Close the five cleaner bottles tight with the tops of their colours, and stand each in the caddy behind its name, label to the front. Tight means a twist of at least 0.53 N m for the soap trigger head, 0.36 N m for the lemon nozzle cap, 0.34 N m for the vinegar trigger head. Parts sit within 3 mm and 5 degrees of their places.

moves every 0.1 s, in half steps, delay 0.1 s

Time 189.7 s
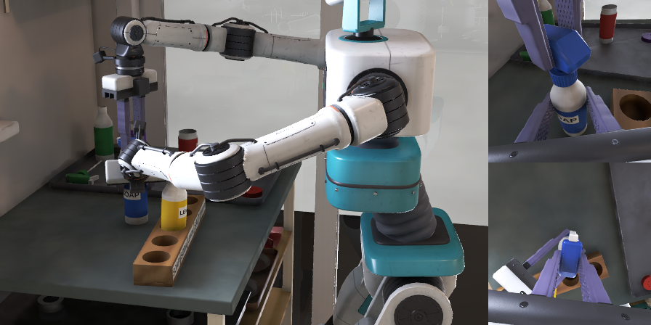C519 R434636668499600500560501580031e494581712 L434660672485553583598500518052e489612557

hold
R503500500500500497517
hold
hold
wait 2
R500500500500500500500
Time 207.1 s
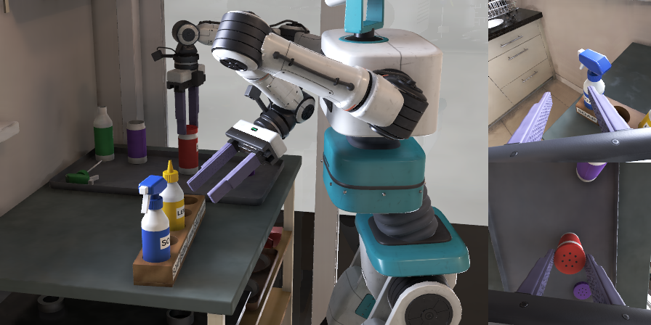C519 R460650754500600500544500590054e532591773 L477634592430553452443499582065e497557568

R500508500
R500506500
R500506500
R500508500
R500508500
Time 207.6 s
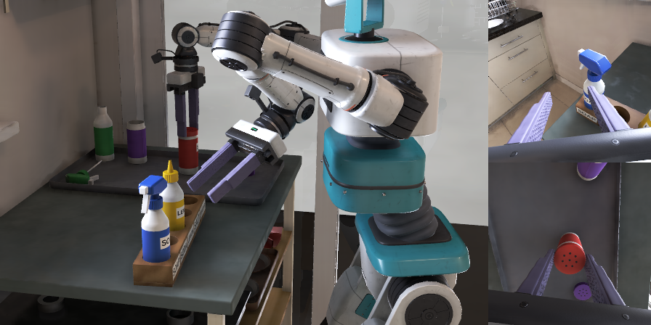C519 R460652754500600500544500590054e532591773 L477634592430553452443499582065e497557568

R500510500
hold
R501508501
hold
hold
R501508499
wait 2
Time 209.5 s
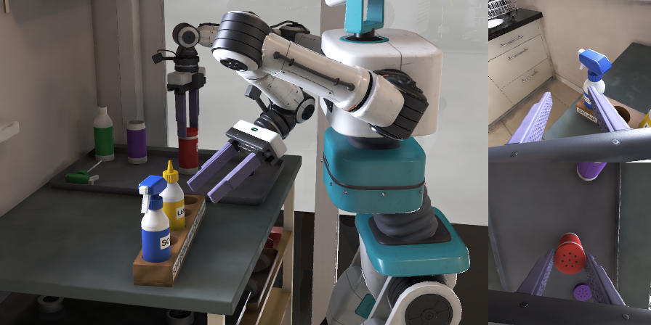C519 R460652754500600500544501590054e533591773 L477634592430553452443499582065e497557568

R504508499
R504510499
R503510497
R500508497
hold
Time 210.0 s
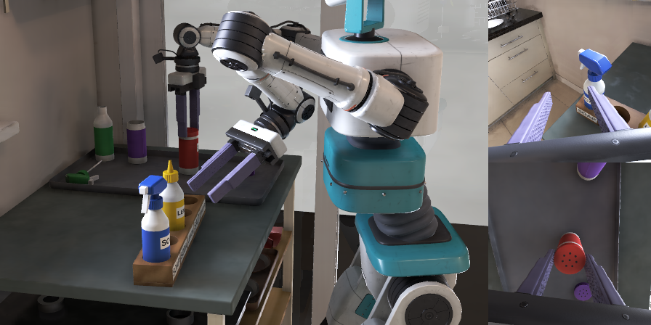C519 R460652754500600500544500590054e533591773 L477634592430553452443499582065e497557568

R500510497
R497510497
R496508498
hold
R497508500
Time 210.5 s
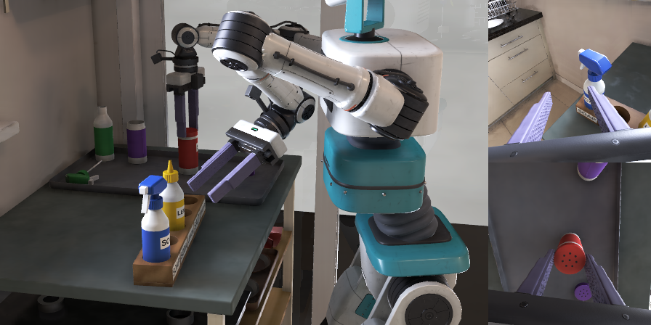C519 R460652753500600500544500590054e532591773 L477634592430553452443499582065e497557568

hold
R497510503
hold
R499508501
R500508503
R500508506
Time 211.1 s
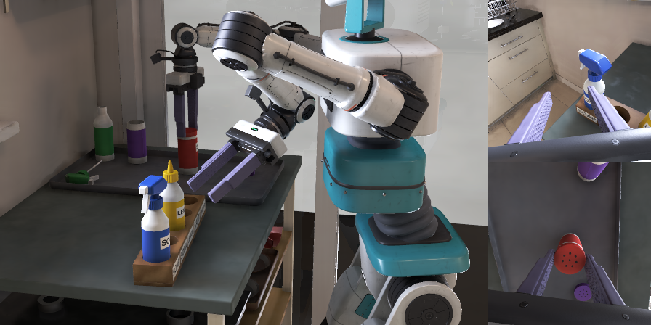C519 R459652754500600500544500590054e532591773 L477634592430553452443499582065e497557568

R501508504
R503510506
R504508504
R504508504
R504510504
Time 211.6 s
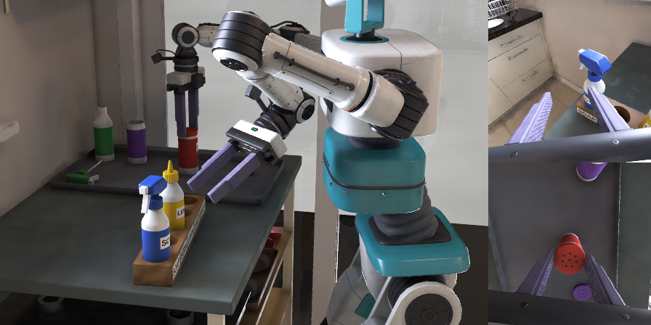C519 R460652754500600499544501590054e533591773 L477634592430553452443499582065e497557568

R506510503
R506510503
R506510503
R506510500
R507510499
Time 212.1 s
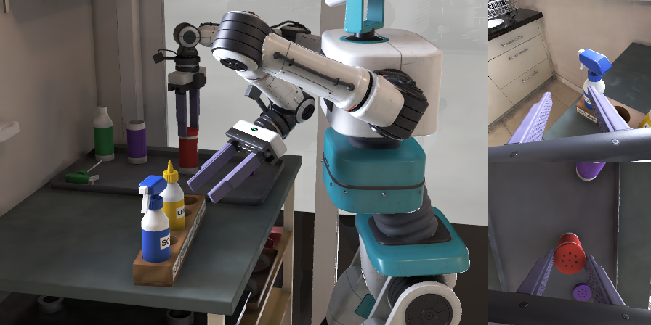C519 R460652754499600499544501590054e533591773 L477634592430553452443499582065e497557568

R506510497
hold
R503510497
hold
R502510496
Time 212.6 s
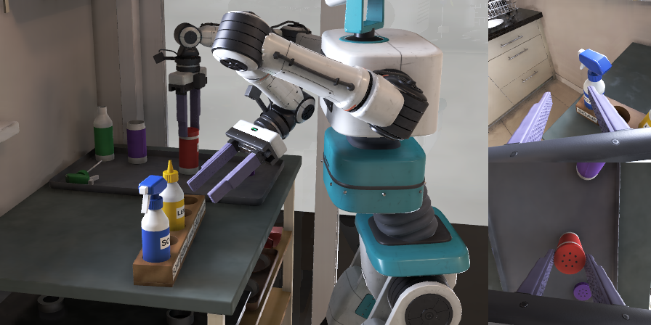C519 R461651754499600500544500590054e533591773 L477634592430553452443499582065e497557568

R502508496
R502508496
R499510496
R497510497
R496508498
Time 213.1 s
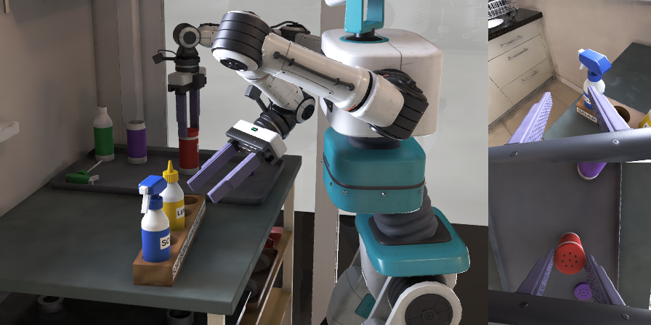C519 R460652753500600500544500590054e532591773 L477634592430553452443499582065e497557568

R500508500
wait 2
R501508499
hold
R500510500
R497510500
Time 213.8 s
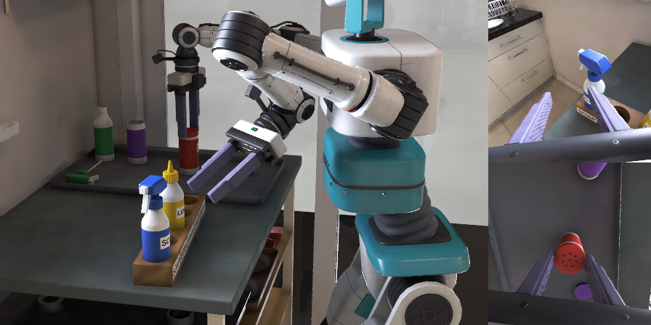C519 R460652753500600500544500590054e532591773 L477634592430553452443499582065e497557568

R494508500
R499508499
R501510499
R503508500
hold
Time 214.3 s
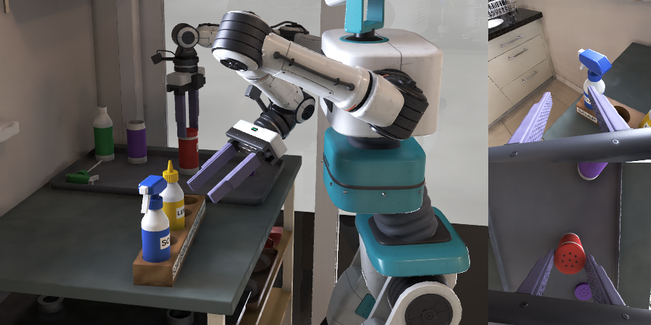C519 R460652753500600500544500590054e532591773 L477634592430553452443499582065e497557568

hold
R499510499
R496508501
R494508503
R494510503
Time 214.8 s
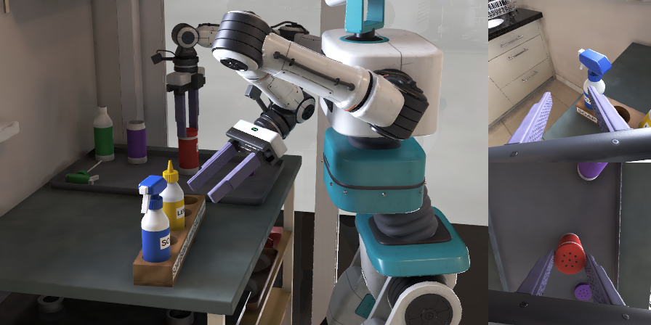C519 R460652753500600500544500590054e532591773 L477634592430553452443499582065e497557568

hold
R497508503
R497508506
R498508507
hold
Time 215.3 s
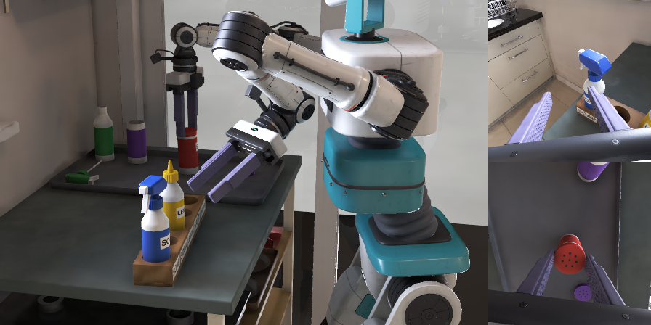C519 R459652754500600500544500590054e532591772 L477634592430553452443499582065e497557568

R501510504
R504508502
R506508503
hold
R506510503
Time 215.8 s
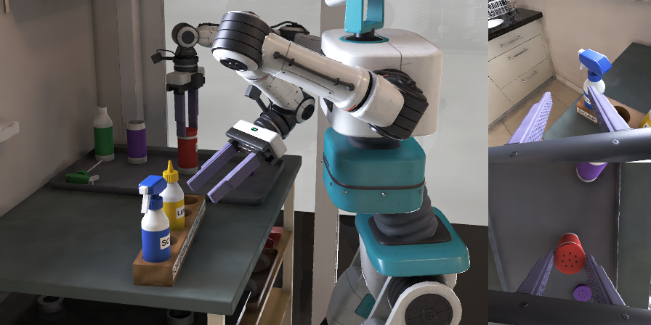C519 R460652754500600500544500590054e532591773 L477634592430553452443499582065e497557568

R507510505
R508508503
hold
R506510500
R506510497
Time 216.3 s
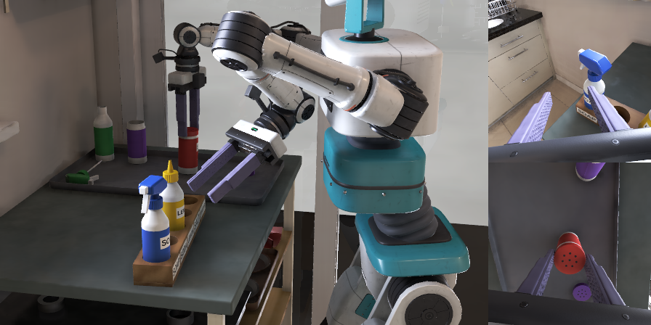C519 R460651755499600500544501590054e533591773 L477634592430553452443499582065e497557568

hold
hold
R504508499
R506508497
R504510496
R502510496
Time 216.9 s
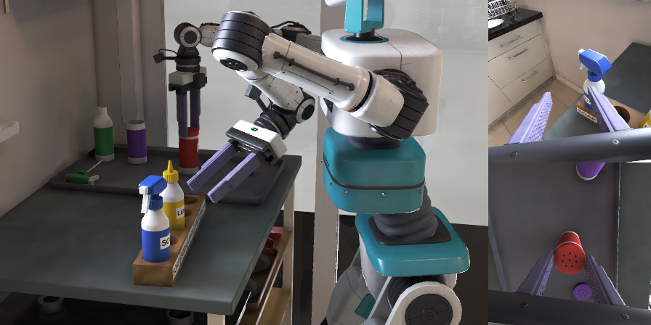C519 R461651754499600500544500590054e534591773 L477634592430553452443499582065e497557568

R500508497
R499508499
hold
R500508497
hold
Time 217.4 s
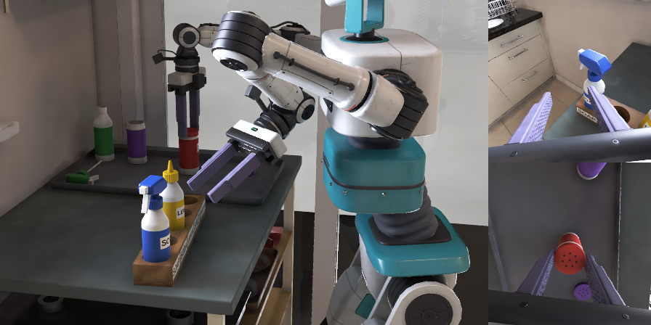C519 R461652753500600500544500590054e533591773 L477634592430553452443499582065e497557568

R500508500
hold
hold
hold
R499508499
R494508500
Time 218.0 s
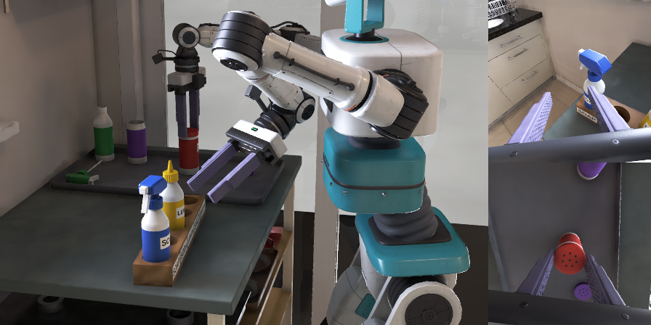C519 R460652753500600500544500590054e532591773 L477634592430553452443499582065e497557568

R496508501
R497508503
R500508503
hold
R500508503500504500500
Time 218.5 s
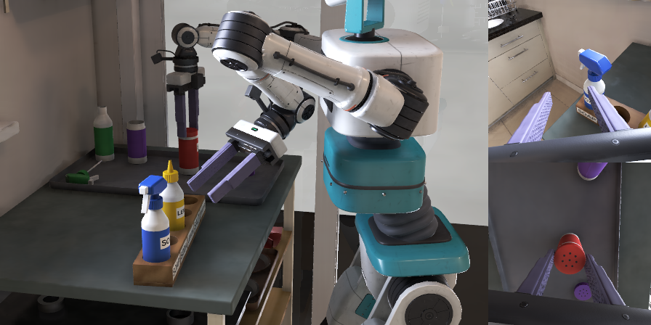C519 R460652754500600500544500590054e532591773 L477634592430553452443499582065e497557568

hold
R500508503500498500500
R500508503500492500500
hold
R501508504500502500500
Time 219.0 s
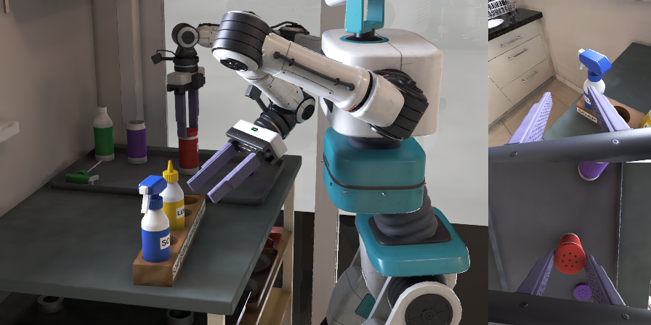C519 R460652754500600499543500590054e532592773 L477634592430553452443499582065e497557568

R501508501500508500500
hold
R500510503501500499500
R500508500500494500500
R500508500500494500500
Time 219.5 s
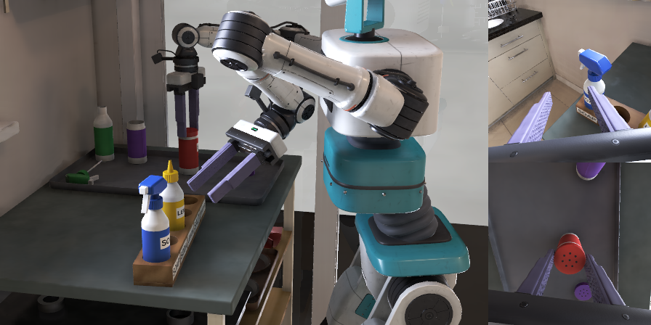C519 R460652754500600499544500590054e532592773 L477634592430553452443499582065e497557568

R501510501500500500500
R500508500500506500500
hold
R499510501501500499500
R499508501500494500500
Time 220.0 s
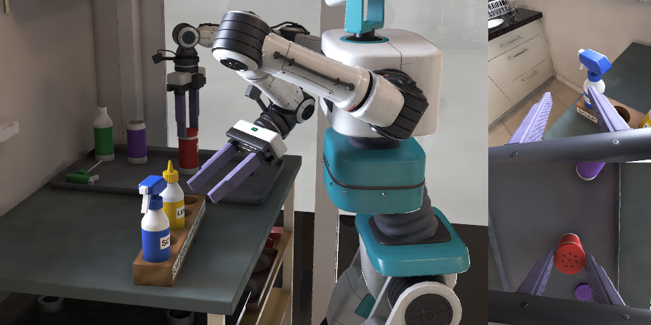C519 R460652754500600500545500589054e532592773 L477634592430553452443499582065e497557568

R499508501500494500500
hold
R501510501500504500500
R501508504500508500500
R500508503500504500500
